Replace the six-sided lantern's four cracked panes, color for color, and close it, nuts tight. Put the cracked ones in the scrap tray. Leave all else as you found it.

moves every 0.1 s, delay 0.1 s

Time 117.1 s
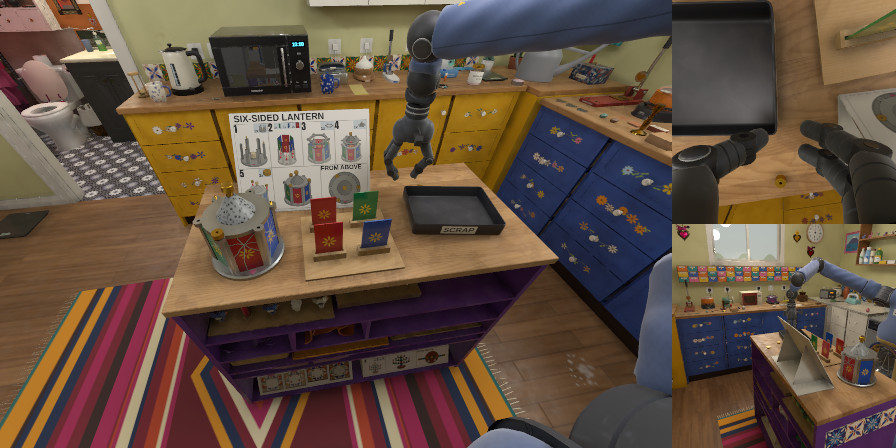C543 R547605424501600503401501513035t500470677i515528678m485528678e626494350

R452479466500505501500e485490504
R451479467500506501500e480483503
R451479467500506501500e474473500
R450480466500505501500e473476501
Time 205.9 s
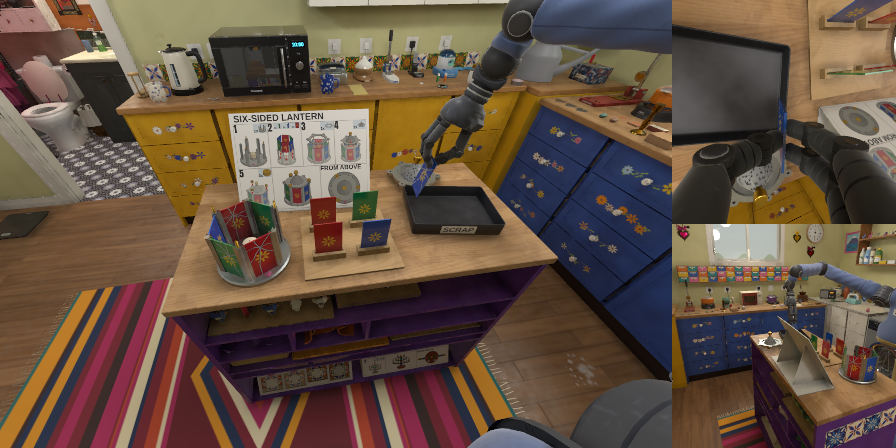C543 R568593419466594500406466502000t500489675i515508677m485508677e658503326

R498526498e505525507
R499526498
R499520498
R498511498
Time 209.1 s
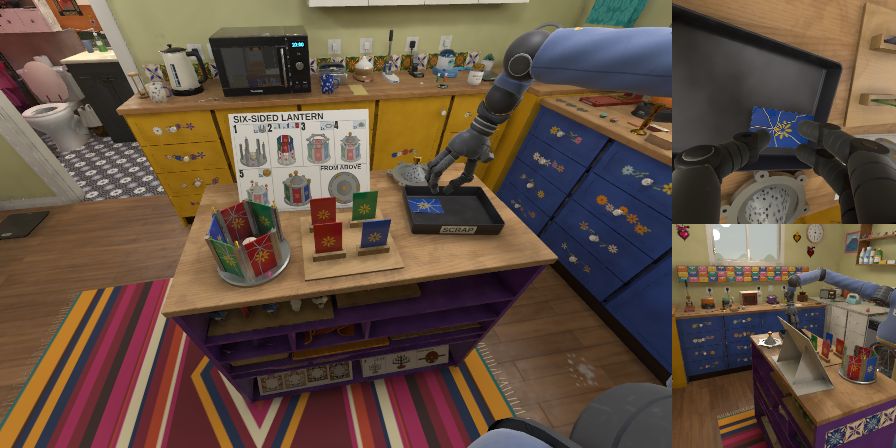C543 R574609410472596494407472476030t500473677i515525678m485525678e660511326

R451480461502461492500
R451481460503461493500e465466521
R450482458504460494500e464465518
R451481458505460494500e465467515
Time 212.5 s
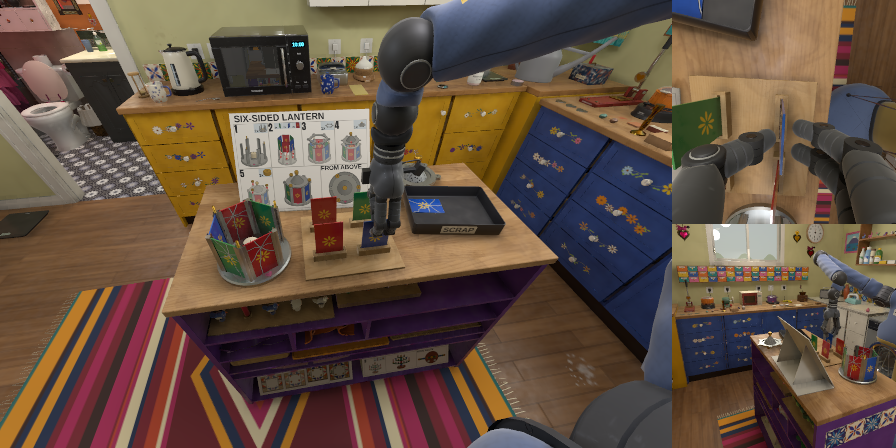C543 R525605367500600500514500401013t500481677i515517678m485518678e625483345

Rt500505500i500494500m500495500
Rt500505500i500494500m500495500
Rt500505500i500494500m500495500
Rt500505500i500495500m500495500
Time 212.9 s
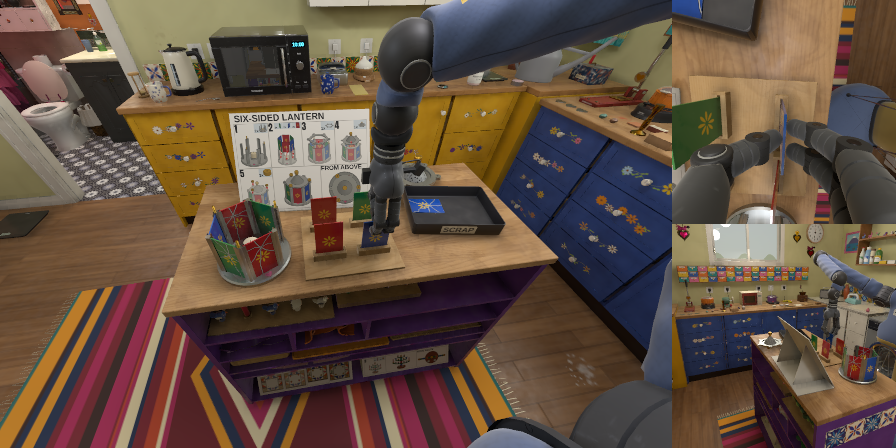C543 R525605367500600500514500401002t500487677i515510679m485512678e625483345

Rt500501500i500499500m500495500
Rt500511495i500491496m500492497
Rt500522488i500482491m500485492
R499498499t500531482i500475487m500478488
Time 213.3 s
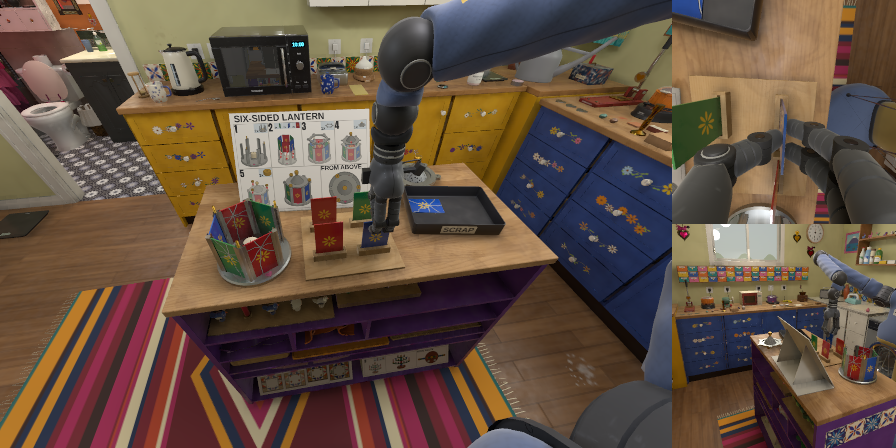C543 R525605367500600500514500401000t500489676i515509678m485509678e625483345

R499490499t500529482
R499481499t500529483
R499474499
R497469499500499500500e504486488
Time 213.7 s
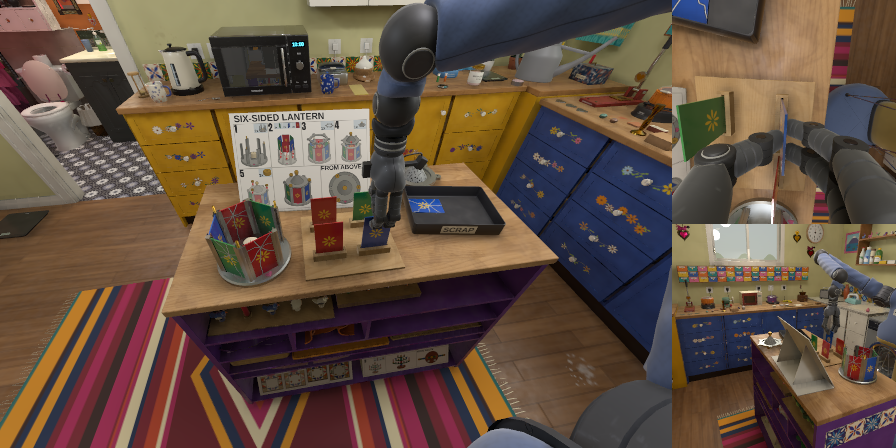C543 R525598367500600500514500401000t500490676i515508678m485509678e626480343

R491459499500495500500e498480487
R483450499499489500500e491475487
R476446500499484500500e484472489
R470449501499480500500e478473493
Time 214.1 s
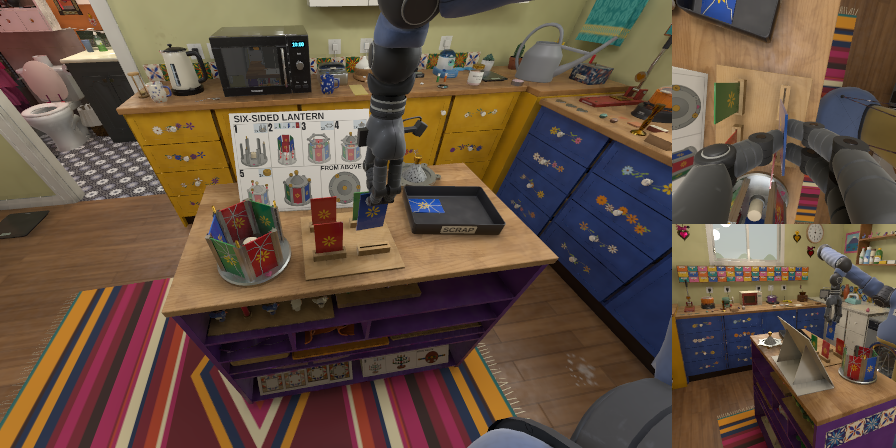C543 R518578367500600500529500404000t500490676i515508678m485509678e621469337

R457465501498470500500e464477504
R445483501497462501500e451482513
R439491502497458500500e443483516
R439492502498458500500e440484513
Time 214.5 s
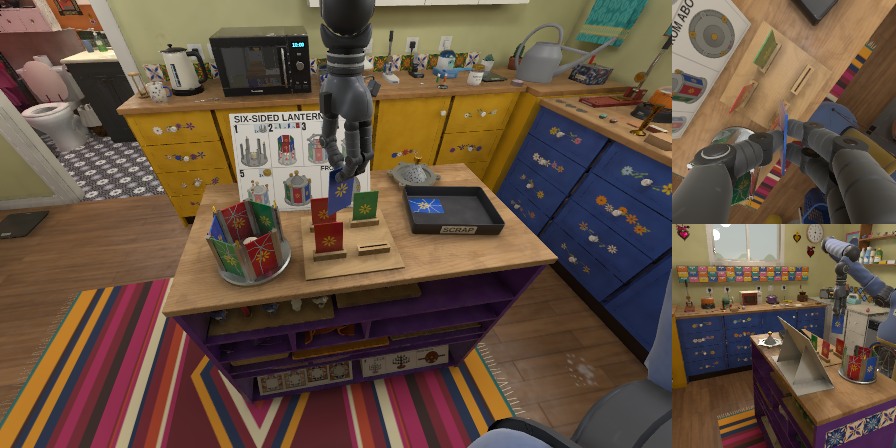C543 R496568368501600495574496433000t500490676i515508678m485509678e600459340

R439491501498457500500e437484509
R440491500498458500500e435485504
R445492500498461500500e438486499
R452494501498466500500
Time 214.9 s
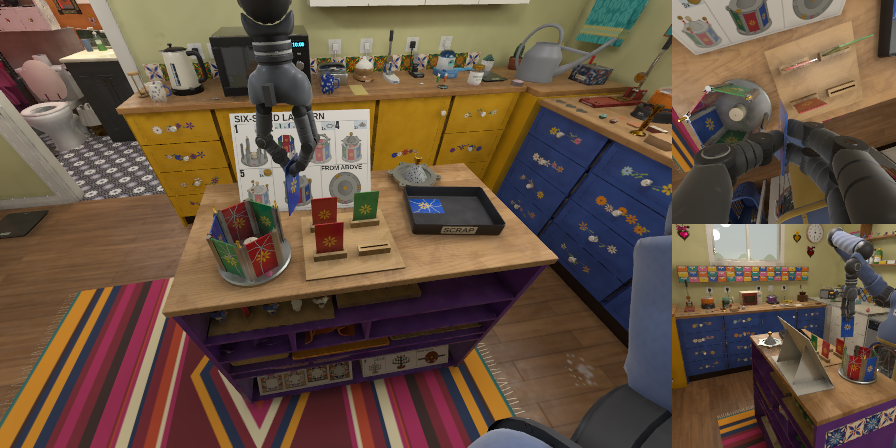C543 R470564369506600493599494492000t500490676i515508678m485509678e570451342

R470502501499479500500
R487511500500490500500
R497509499
hold
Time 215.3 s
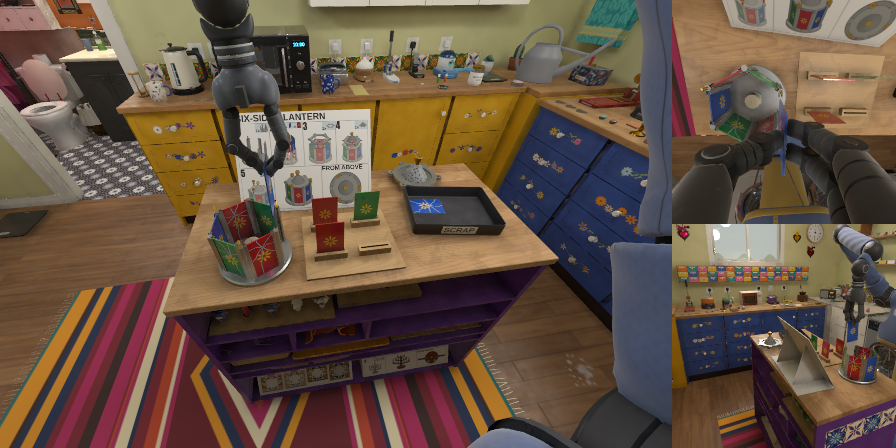C543 R462567370508599493599493513000t500490676i515508678m485509678e559450342

hold
R498498498
hold
hold
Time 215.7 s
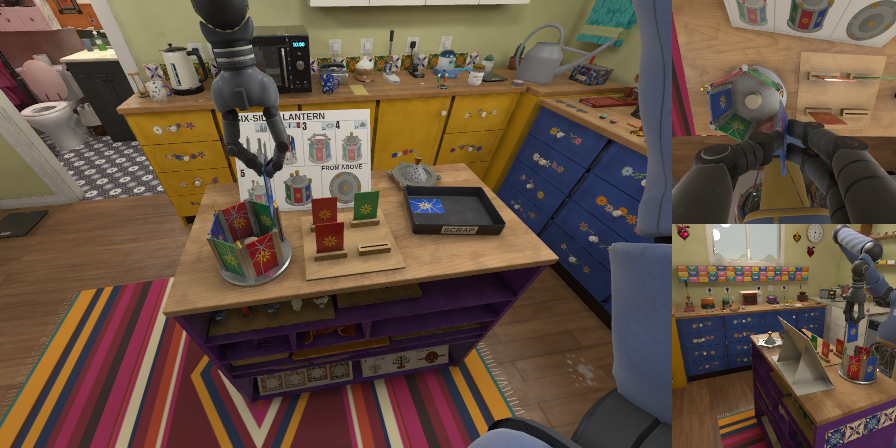C543 R462567369507599493599493513000t500490676i515508678m485509678e559450343

R499504499501500499500
R499508498
R499511498501500499500
R500511499
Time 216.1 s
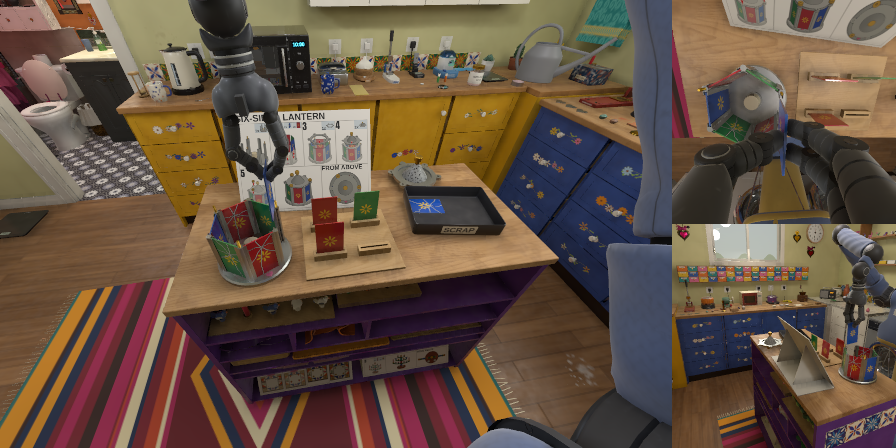C543 R462571369509599494599492513000t500490676i515508678m485509678e558451344

R500510499
R499507499
R499503500
R499500501
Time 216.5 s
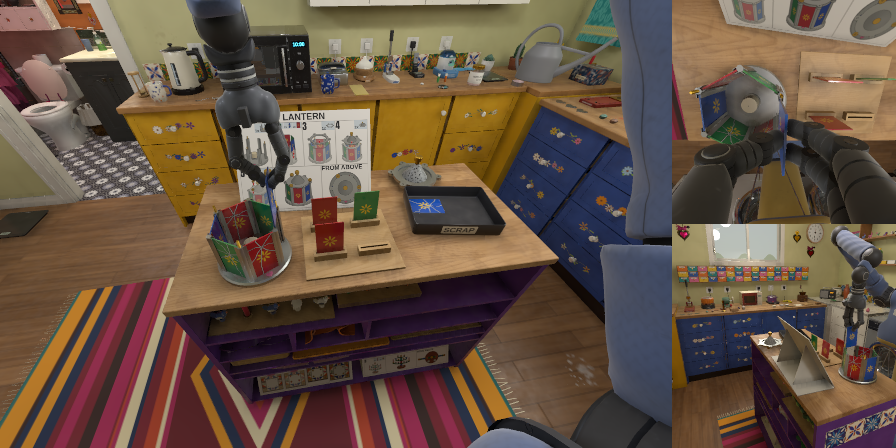C543 R462574370509599494599492513000t500490676i515508678m485509678e558453345

R499500498502500500500
R499502495505500501500
R500503493506500501500
R500503493505500501500
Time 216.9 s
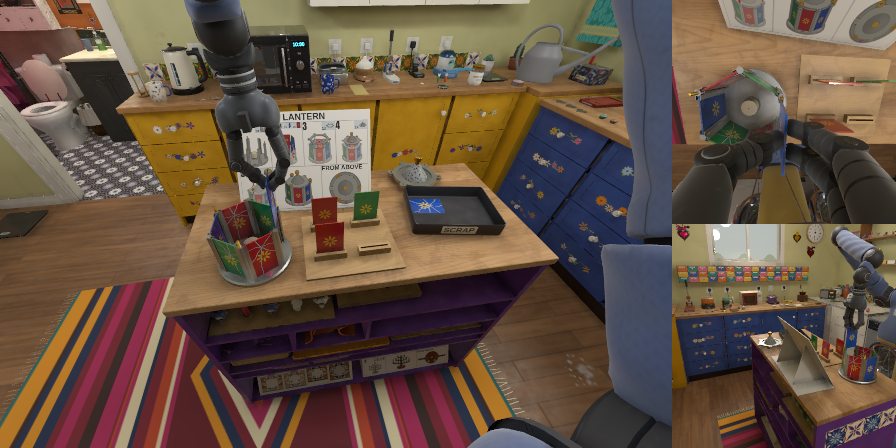C543 R462576369508600500599492512000t500490676i515508678m485509677e559453345

R499501495
hold
R499499499
hold
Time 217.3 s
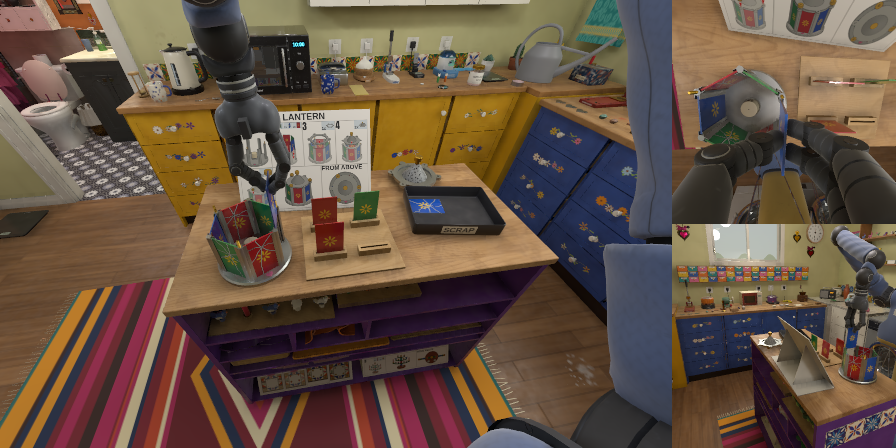C543 R462576368508600502599492512000t500490676i515508678m485509677e559453345

hold
hold
R499508498t500528484i500475487m500478488
R499518498e495508508
R499527499
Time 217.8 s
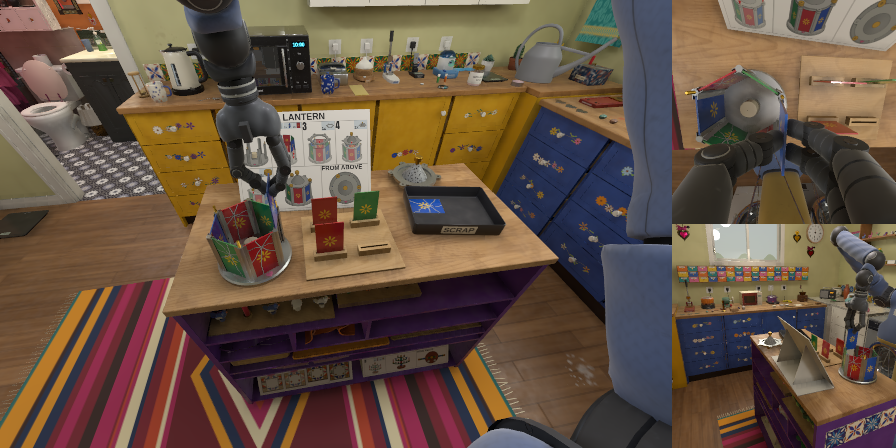C543 R462581368508600502599492512000t500490676i515508678m485509677e558454347

R499531499
R500533498
R500532498
R499528499
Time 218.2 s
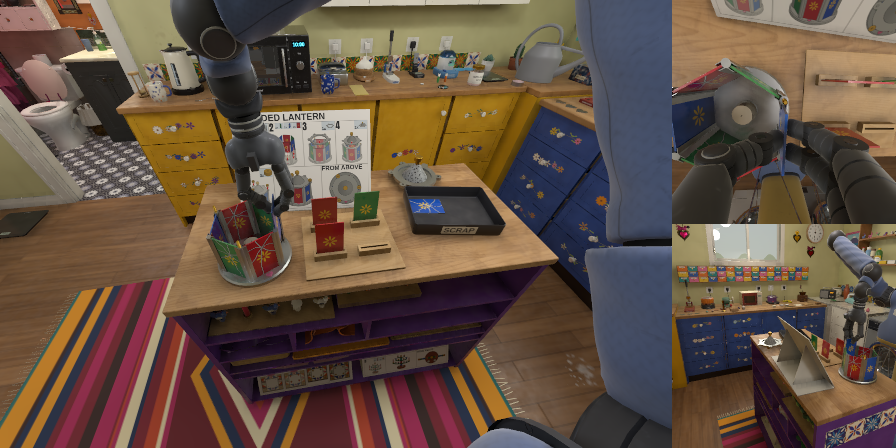C543 R462596367508600502599492513000t500490676i515508678m485509677e556462353

R499522499e494513510
R499516498
R499510498
R499504499
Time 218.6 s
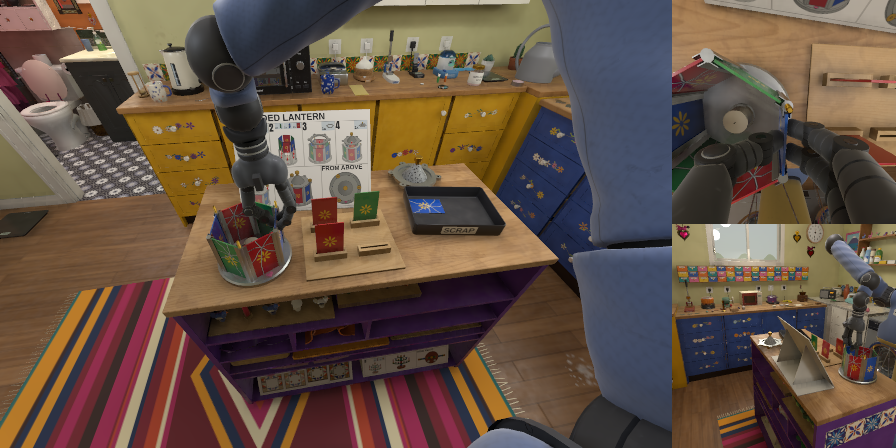C543 R462604367508600502599492512000t500490676i515508678m485509677e554467357

R499500499
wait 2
Rt500515493i500487494m500488495
R499498499t500499500i500499500m500499500
R499496499t500499500i500501500m500501500
R499495499t500498500i500502500m500502500
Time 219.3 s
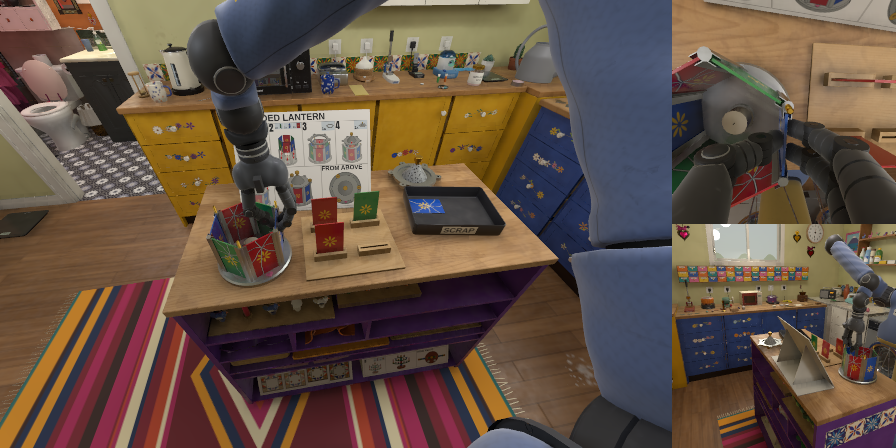C543 R462604368507600502599492512000t500488676i515510679m485510678e554467357

R499490498t500497499i500503499m500503499
R499485498t500492499i500509499m500508499
R499480498t500490500i500512500m500511500
R499476498500502499500i500509500
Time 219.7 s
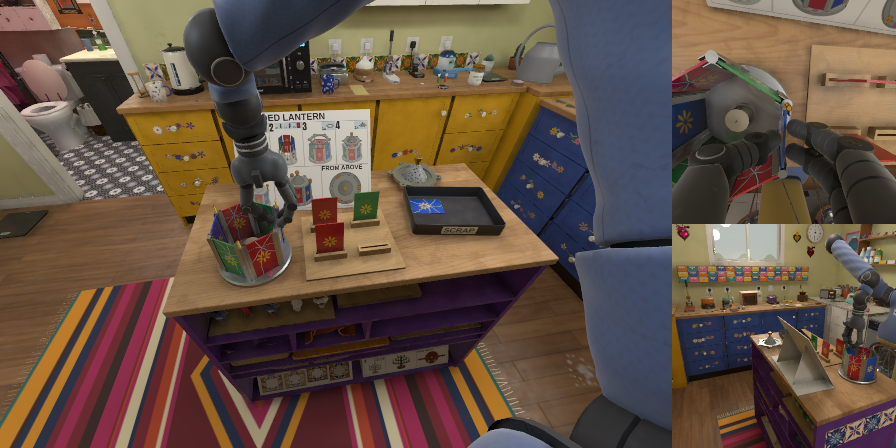C543 R462599367507600502599492512011t500482676i515516678m485516677e555464354

R498470495500508500500t500496501
R496468490500516501500e508489490
R493479483500527502500e507498497
R491493479500536502500e506509507
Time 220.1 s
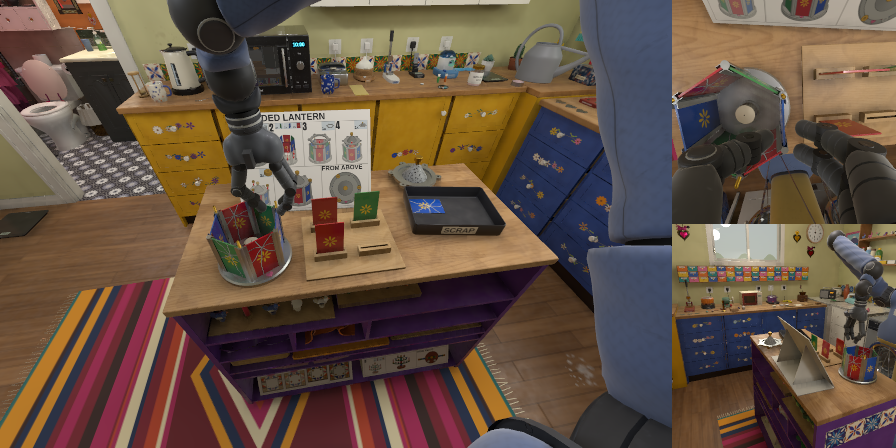C543 R461587365506600501600494494024t500476677i515522678m485523678e559459351

R490500477500539503500e505514512
R490501476501539503500e504513511
R491503477501537503500e502513510
R492506479501533502500e499513510
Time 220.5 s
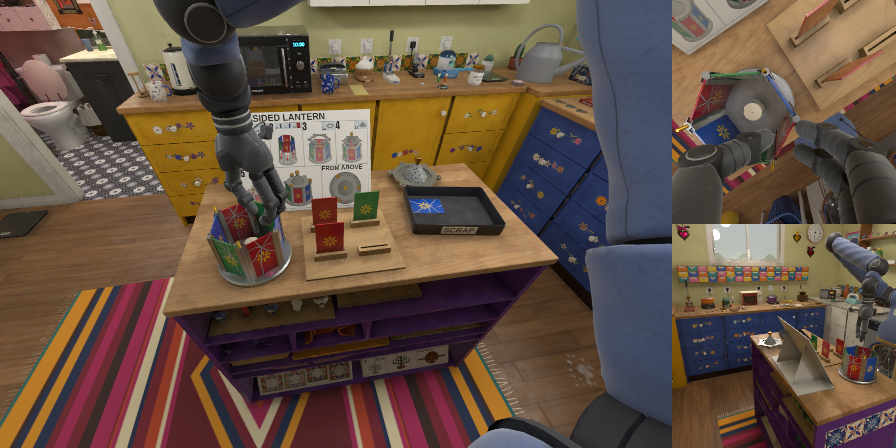C543 R457587355502600500579498439024t500476677i515522678m485523678e560464355

R494512486500522501500e497513510
R497517494500508501500
R499512499
R500504499500500500500
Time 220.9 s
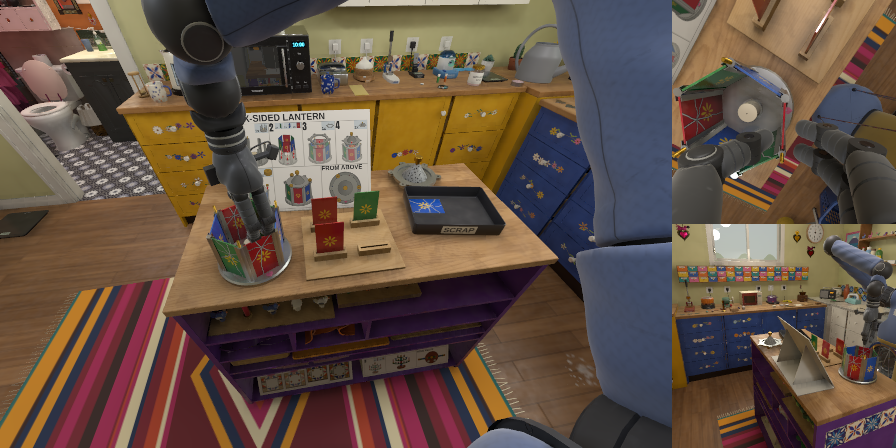C543 R456593350500600501560500420024t500476677i515522678m485523678e558469358

hold
R499498498
Rt500502500i500498500m500498500
R499504499t500503499
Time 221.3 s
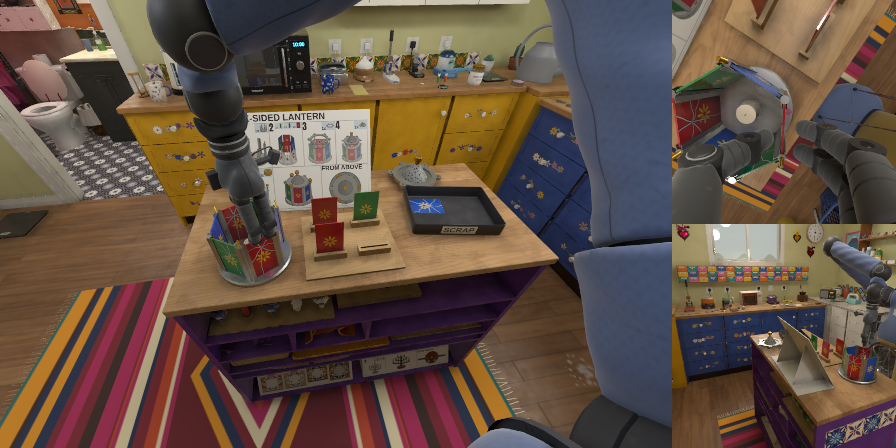C543 R456593350500600501560500420024t500476677i515522678m485523678e558469358

R499510499t500501500i500499500m500499500
R499515499t500504499i500498499m500498499
R500520499t500500501i500499500m500499500
R500519498t500499500
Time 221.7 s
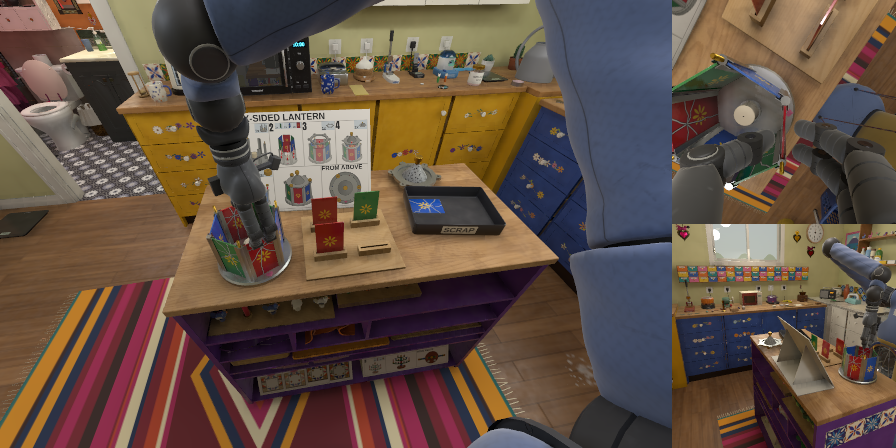C543 R455599350500600500560500420018t500480676i515520677m485521677e557473361

R500514499i500500501
R500507499
R500502498
hold
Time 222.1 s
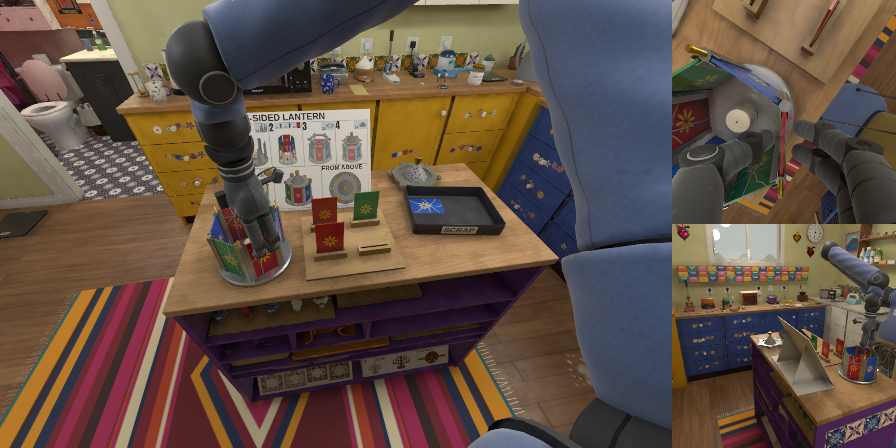C543 R456604350500600500560500420020t500478676i515520678m485520678e556475363

hold
Rt500502500i500497499m500498500
Rt500504500i500494499m500496500
Ri500495500m500496500
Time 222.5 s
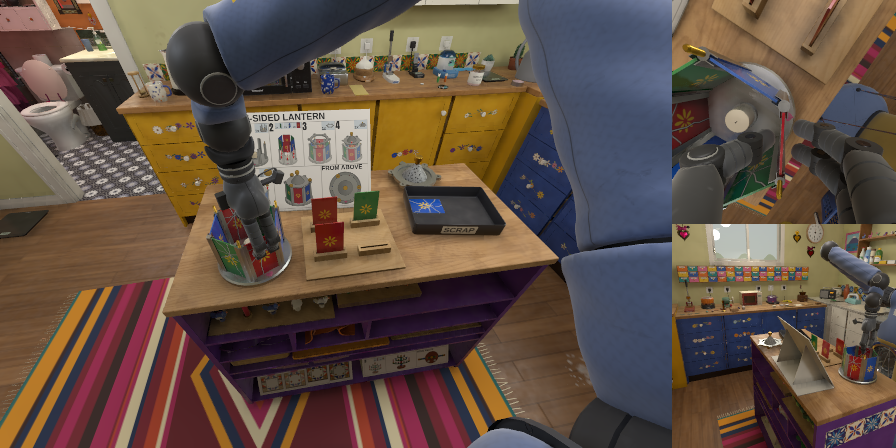C543 R456604350500600500560500420016t500480676i515518678m485519678e556475363

R499499499t500504500i500496500m500496500
Rt500504500i500496500m500496500
Rt500504500i500495500m500496500
Rt500504500m500496500
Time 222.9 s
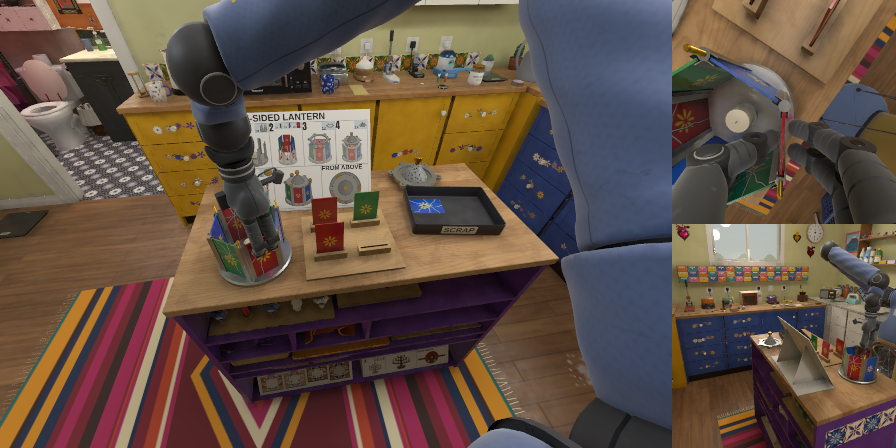C543 R456604350500600500560500420006t500485676i515512678m485514678e556475363

Rt500504500i500495500m500496500
Rt500504500i500495500m500496500
Rt500499500i500499500m500496500
Rt500503498i500497498m500498499
Rt500515492i500488494m500490495
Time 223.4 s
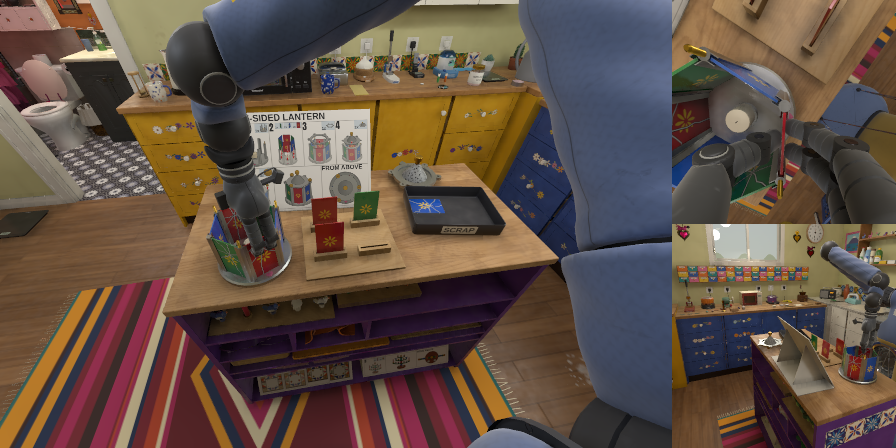C543 R456604350500600500560500420001t500486677i515509678m485510678e556475363

Rt500526486i500481490m500483491
Rt500529483i500478488m500479489
R499498499t500528485i500478489
R499491499e503495497
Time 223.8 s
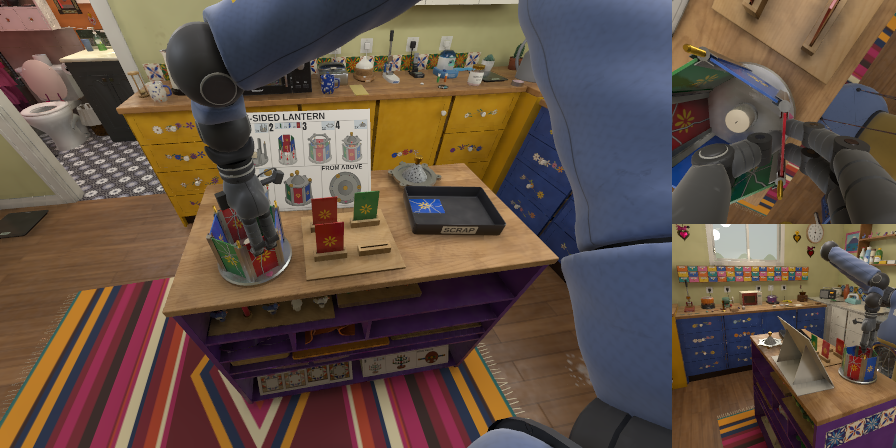C543 R456604350500600500560500420000t500489675i515508677m485508677e556475363

R499482499e505490494
R499473498e508486491
R500466498e510483488
R500463499e510482487
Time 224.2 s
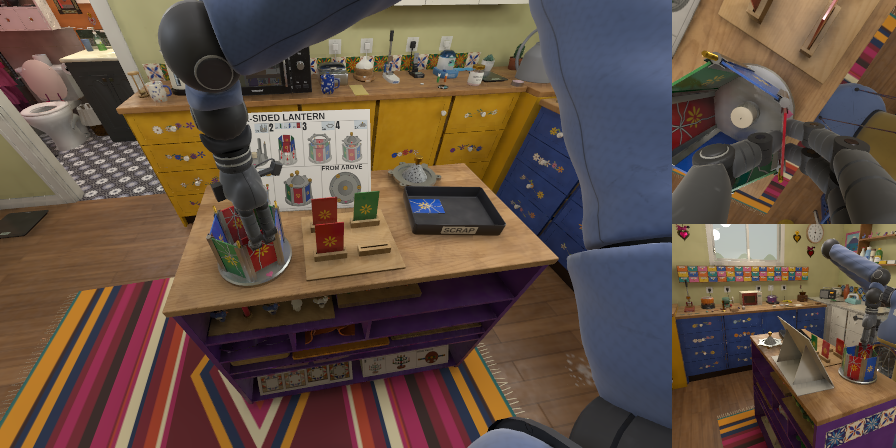C543 R456595350500600501560500420000t500489675i515508677m485508677e559469358

R499462499e509482487
R498463499e508483486
R498462499e507483486
R500460499e509482485
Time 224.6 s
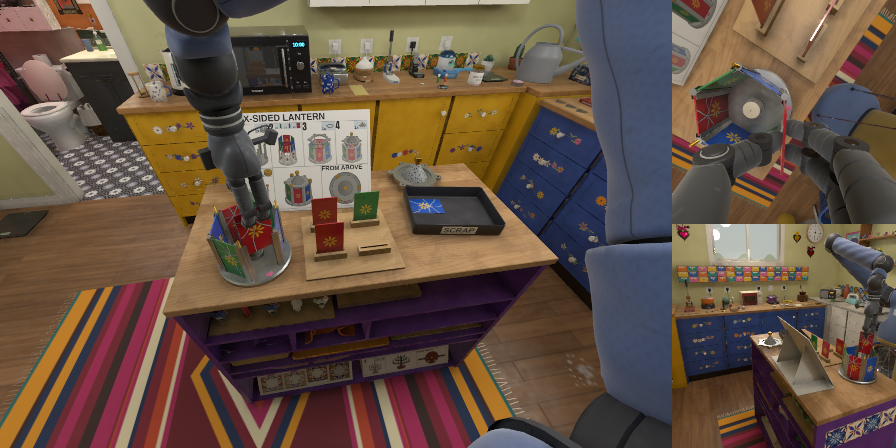C543 R456579350500600501560500420000t500489675i515508677m485509677e562460352

R504458501499502499500e511482484
R521469508498513499500e524492490
R542484518496525498500e540498492
R554496524495531498500e546498489
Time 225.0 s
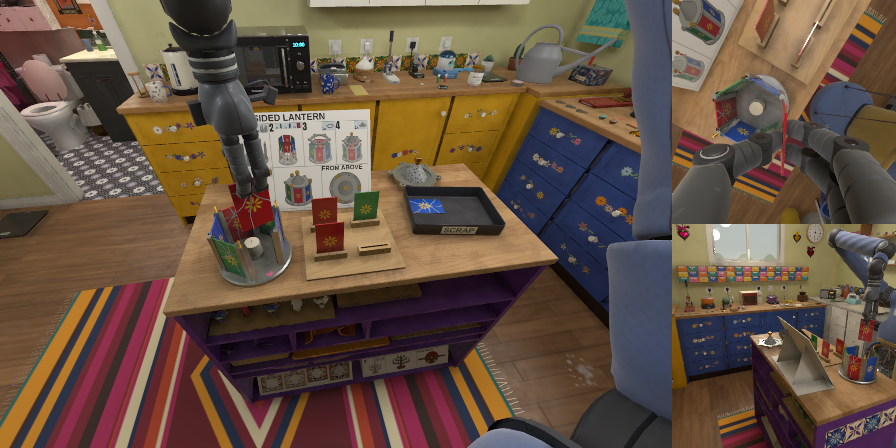C543 R463564353501600498549498413000t500489675i515508677m485509677e574455346

R556501525495533498500e549505493
R556502523495533498500e551513496
R556505523495532499500e550509489
R555506524495532500500e551511488
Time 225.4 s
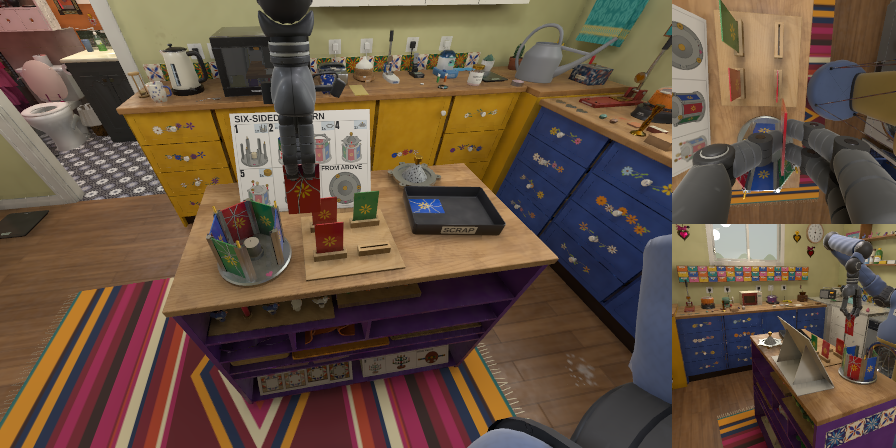C543 R488565364499599490500490401000t500489675i515508677m485509677e597458341

R556506523495533500500e554521493
R556507523495533500500e556528493
R557507524496532501500e557531490
R556507524497532502500e557532486
